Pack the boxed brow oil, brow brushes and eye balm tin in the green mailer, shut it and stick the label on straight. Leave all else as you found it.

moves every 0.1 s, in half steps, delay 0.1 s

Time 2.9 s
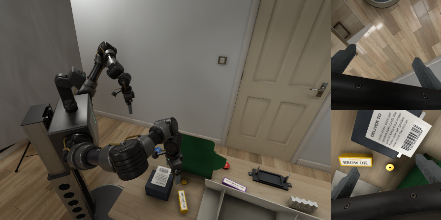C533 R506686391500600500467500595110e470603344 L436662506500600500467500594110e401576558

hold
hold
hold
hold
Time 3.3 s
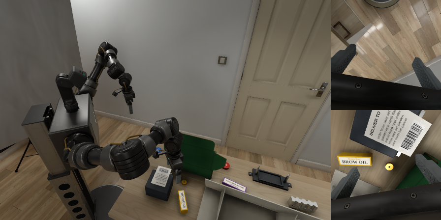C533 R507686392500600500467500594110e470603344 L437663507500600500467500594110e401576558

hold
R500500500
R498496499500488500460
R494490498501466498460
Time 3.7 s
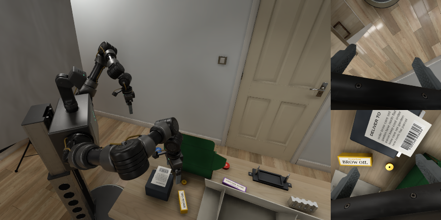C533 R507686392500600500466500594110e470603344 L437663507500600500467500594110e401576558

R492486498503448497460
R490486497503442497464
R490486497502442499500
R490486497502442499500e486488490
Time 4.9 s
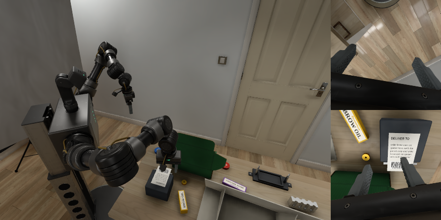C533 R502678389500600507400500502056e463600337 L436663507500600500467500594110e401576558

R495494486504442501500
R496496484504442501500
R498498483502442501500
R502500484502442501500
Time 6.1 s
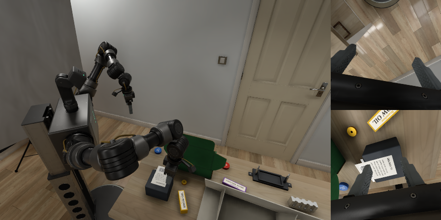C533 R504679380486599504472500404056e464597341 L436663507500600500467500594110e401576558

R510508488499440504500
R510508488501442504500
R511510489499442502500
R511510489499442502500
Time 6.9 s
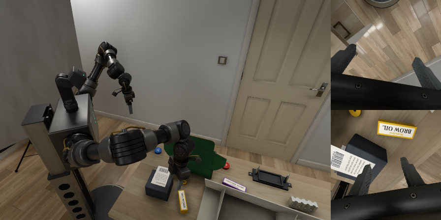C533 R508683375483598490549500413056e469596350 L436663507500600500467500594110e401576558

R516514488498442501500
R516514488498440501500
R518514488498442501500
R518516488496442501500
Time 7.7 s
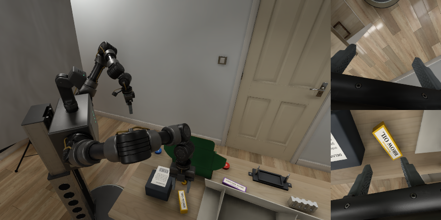C533 R515690370495597476598500478056e472599353 L436663507500600500467500594110e401576558

R515542492498454499500
R508564494498470499500e518544486
R503562497498486499500e520548487
R502536499
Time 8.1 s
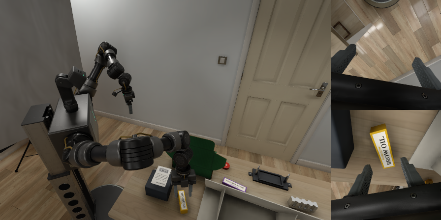C533 R518701368502597474600500507056e476607351 L436663507500600500467500594110e401576558

hold
hold
hold
hold
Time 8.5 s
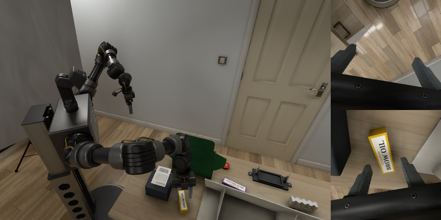C533 R518702369502597474600500507056e476608350 L436663507500600500467500594110e401576558

hold
R500524500
R499546498e513542489
R497554497
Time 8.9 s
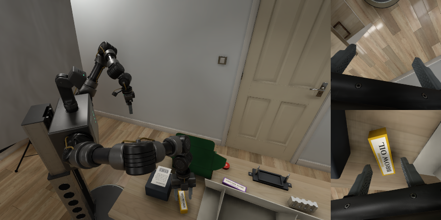C533 R518707369502597474600500507056e478612350 L436663507500600500467500594110e401576558

R499546498
R500526500
hold
hold
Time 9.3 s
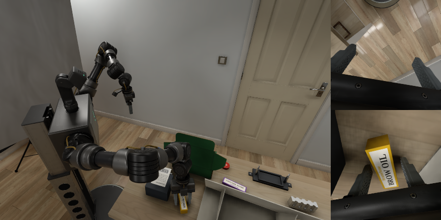C533 R518714368502597474600500507056e479616349 L437663507500600500467500594110e401576558

R498500499500500500472
hold
hold
hold
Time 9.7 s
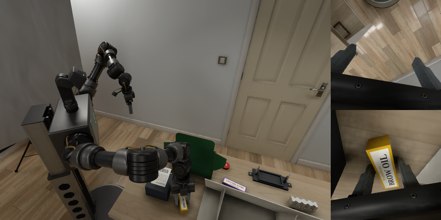C533 R518714368502597474600500507032e479616349 L436663507500600500467500594110e401576558

R500498500
hold
R500498500500500500496
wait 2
R499462502 L511504511500476500460
R499426502 L521508522500454500460
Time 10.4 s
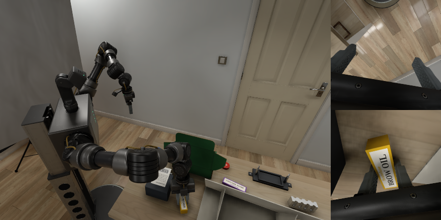C533 R518713368502597474600500507031e479615349 L437663507500600500466500594110e401577558

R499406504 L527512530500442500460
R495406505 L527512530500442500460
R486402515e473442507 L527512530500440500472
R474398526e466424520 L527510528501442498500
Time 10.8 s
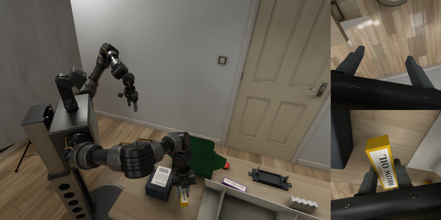C533 R517694369502597474600500507031e473604349 L442665512499600500431500573070e404580561

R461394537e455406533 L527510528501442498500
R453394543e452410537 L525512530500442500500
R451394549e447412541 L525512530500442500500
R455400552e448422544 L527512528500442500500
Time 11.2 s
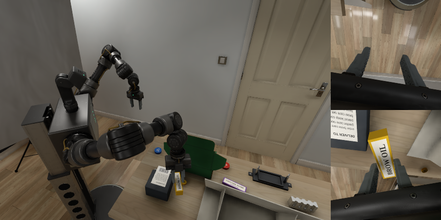C533 R511675375502597474600499507027e466590354 L447667518500600500409500542060e405582563

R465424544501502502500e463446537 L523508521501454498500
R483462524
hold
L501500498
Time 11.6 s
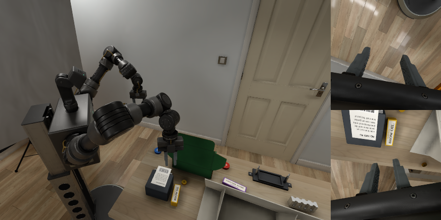C533 R504659384502597474600500507028e458579360 L452669522500600500401500512060e407585564

R501504496500500500473 L501500498500500500500
R506534487500508500500
R511574474500518500500
R518604466500524500500
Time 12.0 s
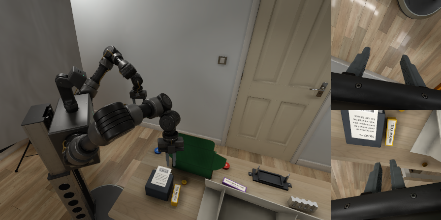C533 R504662383501597475600500504009e460580359 L452669522500600500401500512060e407585564

R522612467500526500500
R522612475500526500500
R517610484500526500500
R512598493501520498500
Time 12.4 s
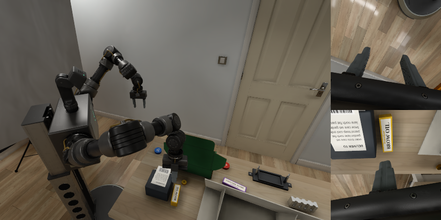C533 R509687376495597475599501484000e472597355 L452669522500600500401500513060e407585564

R509586496501516498500
R504568499
R500554500e521544493
R500530500e513534491
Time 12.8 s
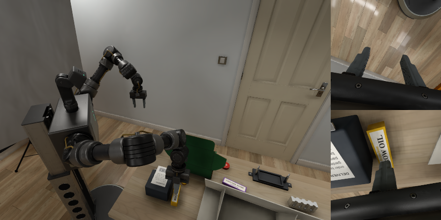C533 R510704375493597475597500475000e478607354 L452669522500600500401500513060e407585564

R500512500e505516495
hold
hold
hold
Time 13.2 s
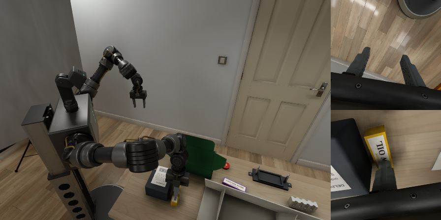C533 R510707375493597475597500475000e478609354 L452669522500600500401500513060e407585564

hold
R498500499
R493500502
R489502501
hold
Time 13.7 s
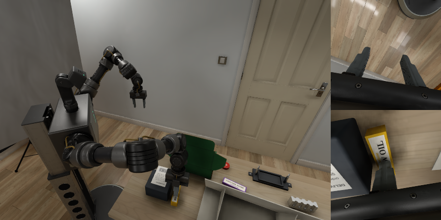C533 R509707375494597475597500475000e478609353 L452669522500600500401500513060e407585564

R499502498
R506504493
R511504489
R515502483
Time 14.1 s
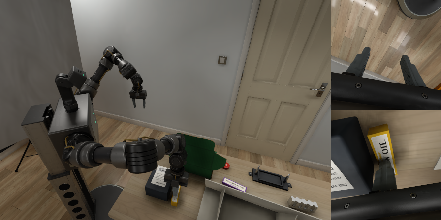C533 R509707375494597476597500475000e478610353 L452669522500600500401500513060e407585564

R518502480
R520500479
R518500480
R515500483
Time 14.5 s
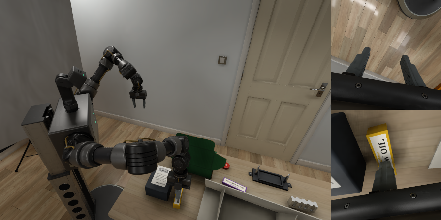C533 R513707371493597476597500475000e478610352 L452669522500600500401500513060e407585564

R510500488
hold
hold
hold
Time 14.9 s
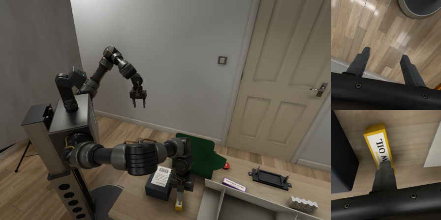C533 R515707369493597476597500475000e478611351 L452669522500600500401500513060e407585564

R500492500
R499484502500500500540
R501476513498502499540
R500476521498502499540
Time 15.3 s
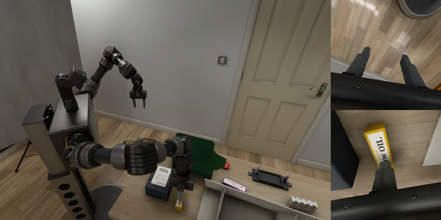C533 R515704370493597475597500474005e478609352 L452669522500600500401500513060e407585564

R500484516498500499540
R500494508500500500532
hold
hold
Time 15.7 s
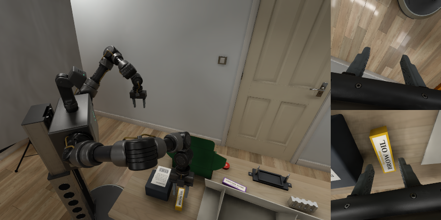C533 R515702372494597475597500474051e478608354 L452669522500600500401500513060e407585564

hold
hold
R500524500
R500548500499498502500
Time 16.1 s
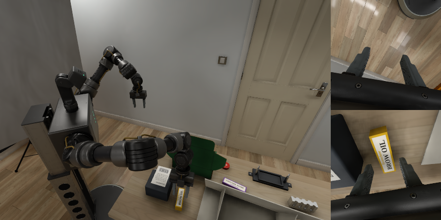C533 R515703372494597475597500474051e478608354 L452669522500600500401500513060e407585564

R499556498
R501546498
R500526500
hold
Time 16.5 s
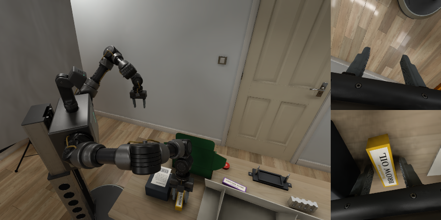C533 R515713372493596474597501475051e481615354 L452669522500600500401500513060e407585564

hold
R499500502501500498477
R500500500
R500500500500500500500
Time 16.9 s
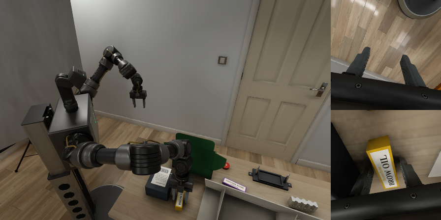C533 R515713372494597475597500475044e481615354 L452669522500600500401500513060e407585564

hold
hold
hold
R500462500500500500495 L511504511500476500500
R498424499 L523508523500454500500
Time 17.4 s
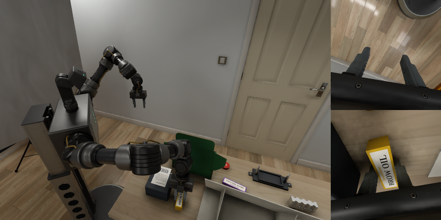C533 R515713372493596475597500475032e481615354 L452669522500600500401500513060e407585564

R498402501 L527512528500444500500
R492402506 L525512530500442500500
R479398515 L525512528500442500500
R463396523e459424514 L527512528500442500500
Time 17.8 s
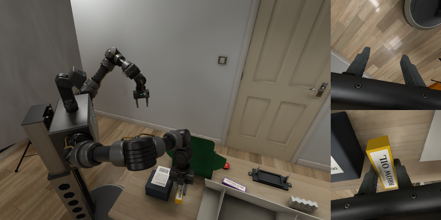C533 R514693373494597475597500475031e474602353 L458671528500600500404500471060e410589566

R450394532e447408525 L527510528500444500500
R443392540e444410528 L525510528501444498500e507502498
R442394552e444414538 L525510530501442498500e505494491
R444400561499502502500e445422549 L527510528501442498500e508502494
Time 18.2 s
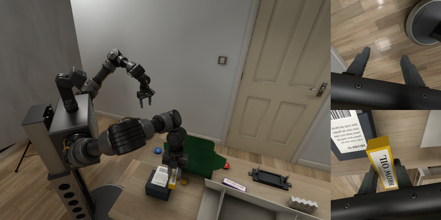C533 R504672380494597475597499475031e463584359 L463674533500600500424500435060e411590566

R449410573499504502500e448430560 L528512526500442500500e513514499
R455416587e450434575 L527512528500444500500
R464426600500504500500e459446586 L527512528500444500500
R470438608500504500500e469460591 L527512530500444500500
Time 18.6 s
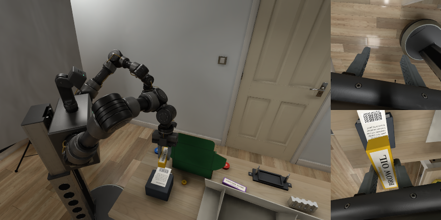C533 R495655393493596475596500473031e455573369 L468676538500600500452500412060e413592566

R480454617502504501500e473468607 L527512528500442500500
R492468620501504502500e483482616 L528512526500442500500
R508488622500506500500e503504617 L528512526500444500500
R522510622500506500500e517522617 L527512528502444501500e513506489
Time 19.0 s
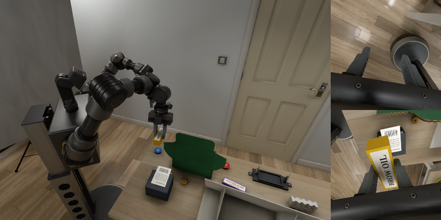C533 R491644420492596475595500470031e450567396 L475678545500600499497499400060e418598566

R537534614 L529512529502442499500e513504489
R549552599502504501500 L528510526501444498500e517512492
R562572575 L526510526500444500500
R572588553501504498500 L528512526500442500500
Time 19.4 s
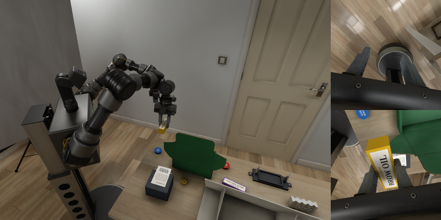C533 R498650440491596475594500467031e455574414 L480680550500600500533500406060e420599565

R577598523501504498500 L528512526500442500500
R578600497501504498500 L528512525500444500500e520516489
R576602471 L526510526500444500500e519508483
R571600453501502498500 L526510526502444501500
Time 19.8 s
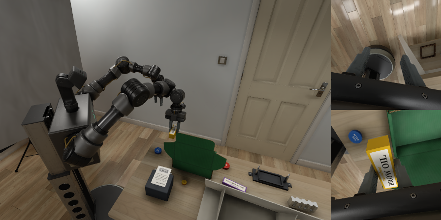C533 R512669447490596475593500464031e467590424 L486683556500600499568500427060e424603563

R568596442 L526510526502444501500
R562588440500502500500 L528510526500442500500
R540556459500502500500 L527512528500442500500
L526510526501446498500e525518478
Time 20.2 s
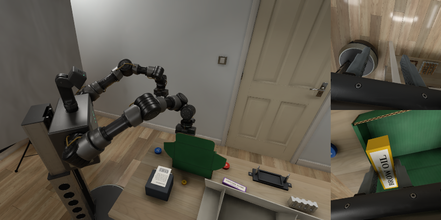C533 R526689437490597476593501463031e479606420 L491685561500600500592500461060e429608559

L512506516501468498500
L500498506501488498500
R496498499 L498498501
hold
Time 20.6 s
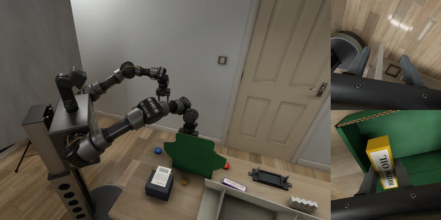C533 R528691435490597476593500463031e481609419 L495687565500600500599500485060e432610557

hold
hold
R500530500
R498562499
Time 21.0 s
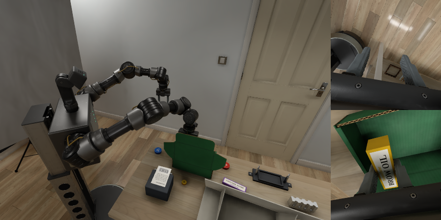C533 R528692435490597476593500463031e482610419 L495687565500600500599500485060e432610557

R499580498
R502576499
R500564500501498498500
R498546501501498498513
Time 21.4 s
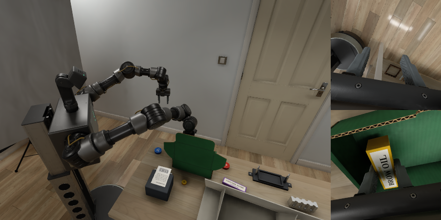C533 R528708434490596476593500463031e486619417 L495687565500600500599500485060e432610557

R498524501
R500508500
hold
hold
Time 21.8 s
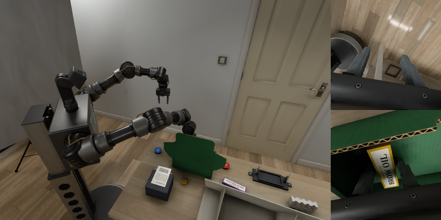C533 R528712434491597476593500463044e486621416 L495687565501600500599499485060e432610557

hold
hold
R498462499
R498426499 L500500500
